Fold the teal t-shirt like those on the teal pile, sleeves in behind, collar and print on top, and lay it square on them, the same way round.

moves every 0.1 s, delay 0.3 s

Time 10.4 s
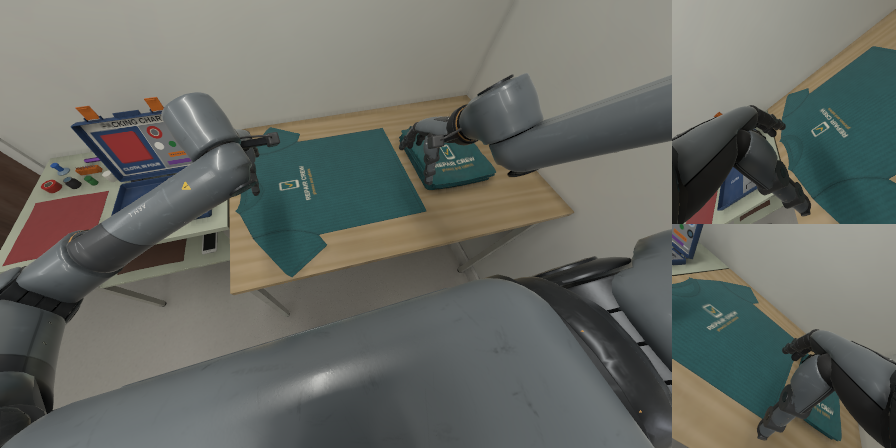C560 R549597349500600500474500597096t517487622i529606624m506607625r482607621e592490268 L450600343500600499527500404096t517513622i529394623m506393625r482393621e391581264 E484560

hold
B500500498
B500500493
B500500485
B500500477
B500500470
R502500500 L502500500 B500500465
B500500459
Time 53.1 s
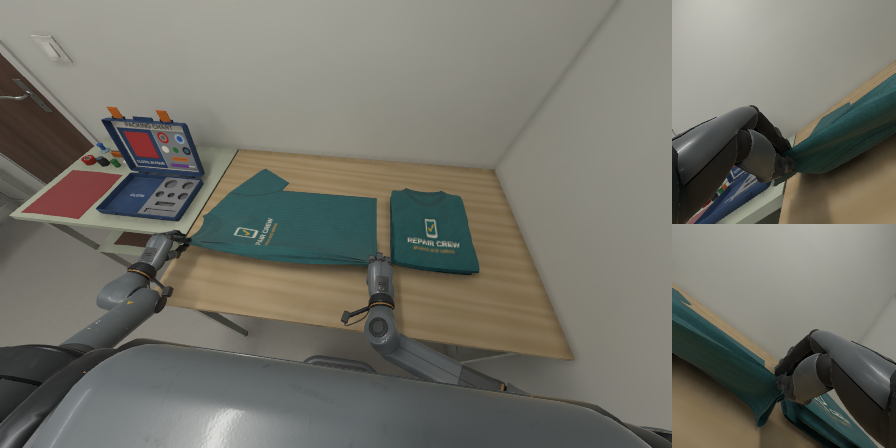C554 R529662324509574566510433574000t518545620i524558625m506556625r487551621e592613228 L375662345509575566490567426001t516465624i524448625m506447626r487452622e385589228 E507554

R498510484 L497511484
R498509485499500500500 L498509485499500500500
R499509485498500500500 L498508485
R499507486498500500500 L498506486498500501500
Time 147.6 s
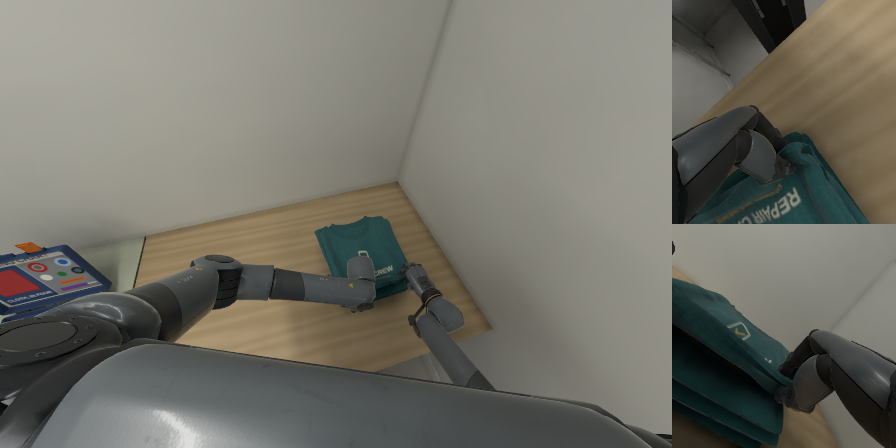C554 R561697332486585551477447582006t511527624i524549624m506550625r487550621e578618217 L511699314485585551476447582003t517469624i524451625m506450626r487451622e440606292 E507554

R500499499499500500500t503486500i502519498m500516498r499512499 Lt500517499i502479498m500484498r499490499
R500499500t501492500i501510499m500510499r499508500 L500500500499500499500t500509499i502484498m500488498r499494499
R500499500t500498500i500504500m500504500 L500500500t500502500i501488499m500490499
R500499500499500499500 L500500499499500500500t500499500i501490500m500493500
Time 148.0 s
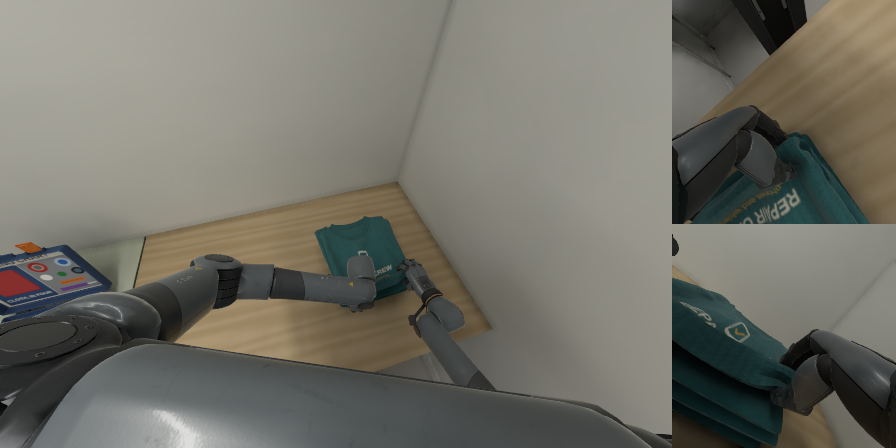C554 R561697331486585550476448582031t517522623i526570625m506569625r485569621e579618217 L511698313485585550476448582029t517478624i525433625m506432625r485429622e440606292 E507554

R500499499i500499500 L500500499
Rt500501500i500499500 L500500500499500500500i500495501
R500499499 L500500499m500499501
R501499498499500500500 L500500498499500500500i500497502m500502501
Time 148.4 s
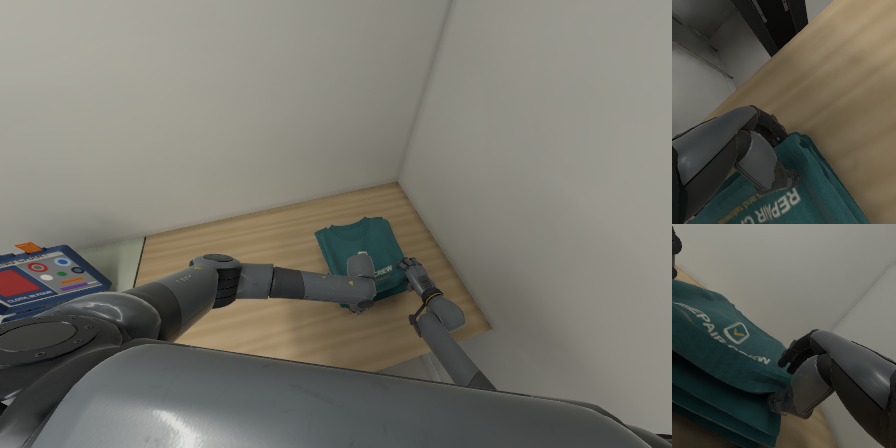C554 R562696331486586549476449583042t517517623i526576625m506575624r485575621e579618216 L512698313486586548476449583044t517483623i526422623m506422623r485425621e439606292 E507554

R501499496 L501500496i500498502m500504501
R502499493499500500500 L502499493499500500500i500499501m500504500
R503499490499500500500 L503499490499500499500i500498501
R503499488499500499500 L504499489499500499500i500503500
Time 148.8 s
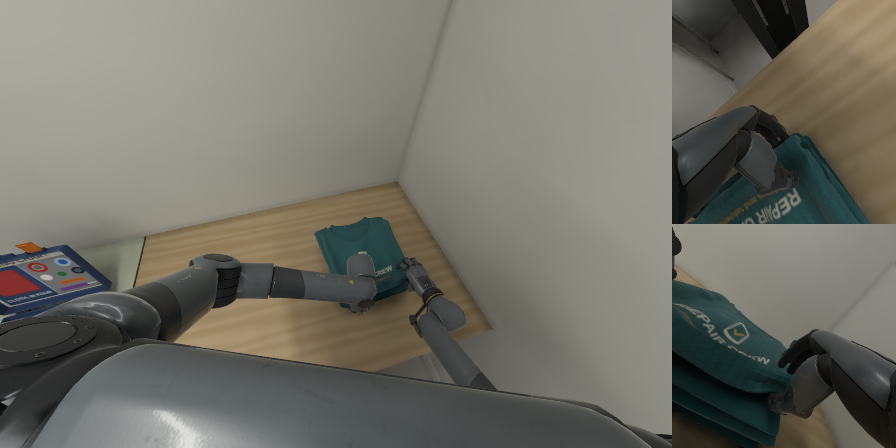C554 R562696331486587548476450583041t517518623i526575625m506575624r485575621e579617216 L512698312486587547476451584044t517482623i526422624m506421624r485425621e439606292 E507554

R503499487 L504499487i500504499m500501500
R504498487499499500500 L504498486499500500500i500504499
R504498487 L503498487
R504498488498500500500 L503497489499500500500
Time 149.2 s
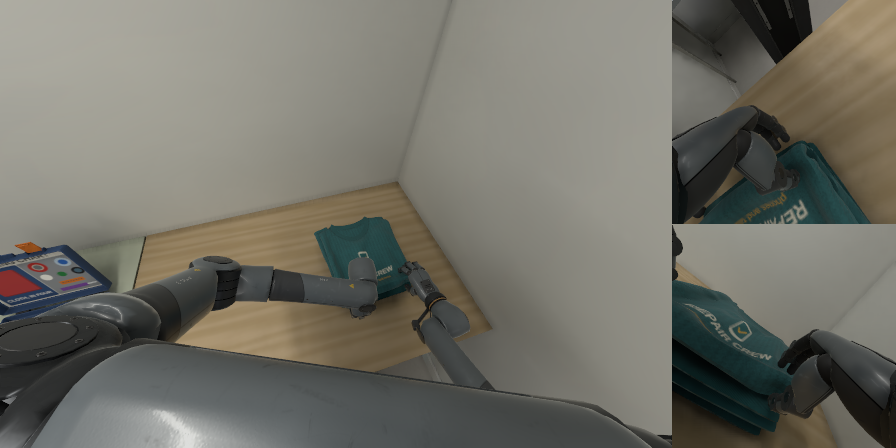C554 R563696326487588546476452584041t517518623i526575625m506575624r485575621e580616212 L513697308487588546476452584042t517482623i526422625m506424624r485425621e439606291 E507554

R504496490 L503496490498500499500
R504493490498500499500 L502493489
R504491491 L501491489498500500500
R505489491499500500500 L500489489498500500500
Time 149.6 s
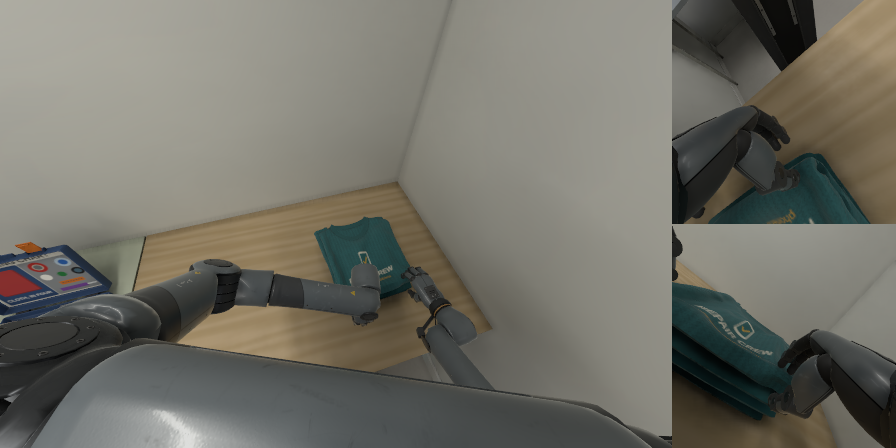C554 R565694320487589545475454585041t517518623i526575625m506575624r485575621e582614207 L514696302487589544476454585041t517482623i526425624m506425624r485425621e439607290 E507554

R506488491498500500500 L500488490
R506488491497500499500 L500488490498500499500
R506487492497500499500 L499487489
R506486492497500499500 L498486489498500500500
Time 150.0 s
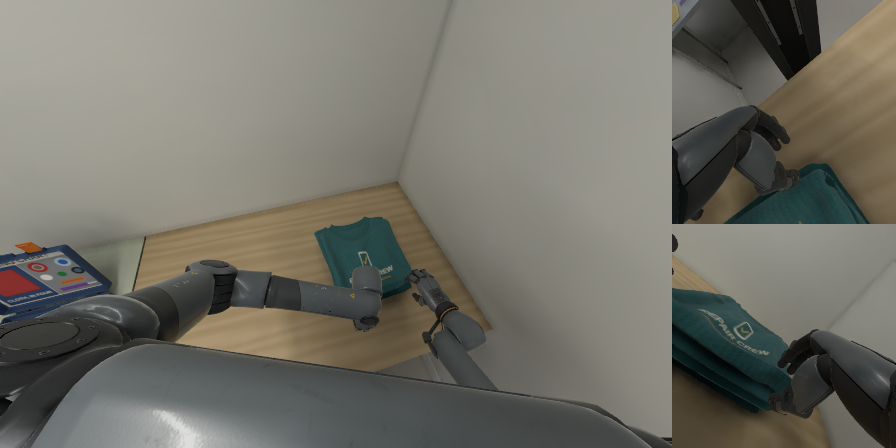C554 R567690316487590543475456586041t517518623i526575625m506575624r485575621e585611203 L515692297488590542475456586041t517482623i526425624m506425624r485425621e437607290 E507554

R507485493497500499500 L497484489498500500500
R509483494497500499500 L496483489497500499500
R510482494497500499500 L495483489
R511481494497500499500 L494481489498500500500
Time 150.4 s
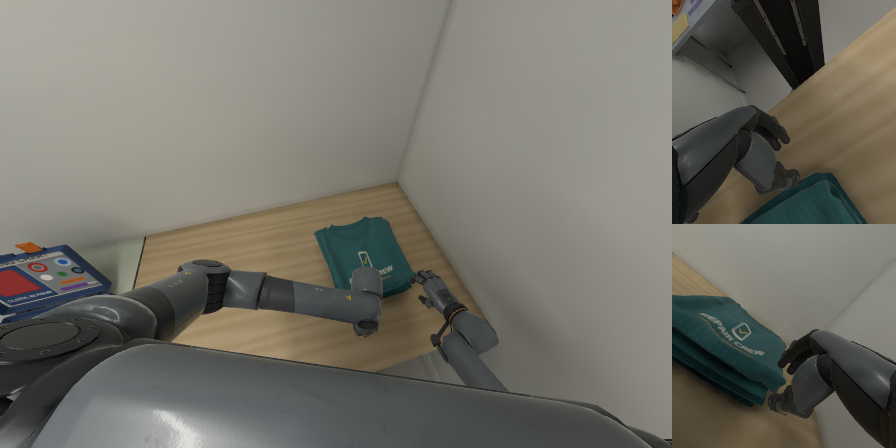C554 R570684312489592538474460588041t517518623i526575625m506575624r485575621e589607198 L515686292488591540475459588041t517482623i526425624m506425624r485425621e434607289 E507554

R511482495497500499500 L494481490498500500500
R507489497 L496489494
R502496499 L498497498
hold
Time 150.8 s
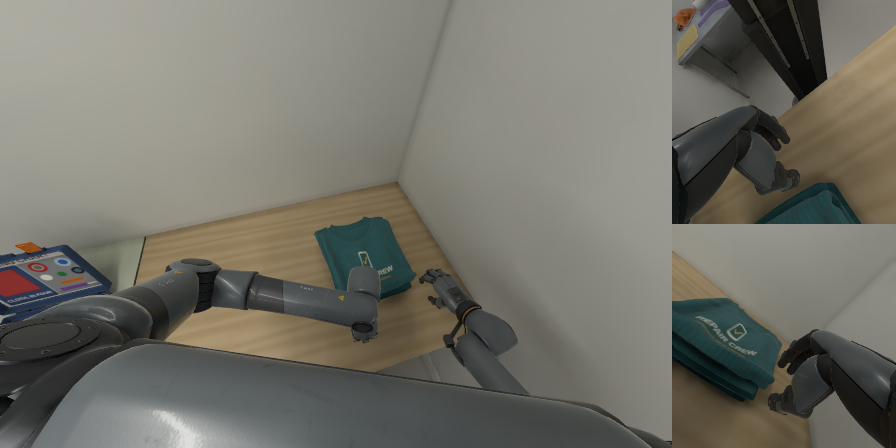C554 R574676310490594534474465590041t517518623i526575625m506575624r485575621e595601195 L512678287490593536475462589041t517482623i526425624m506425624r485425621e429606290 E507554

hold
hold
hold
R499499504499500500500t500494500i501506500m500506500r499506500 L498498504499497499500t500506500i501494500m500493500r499493500
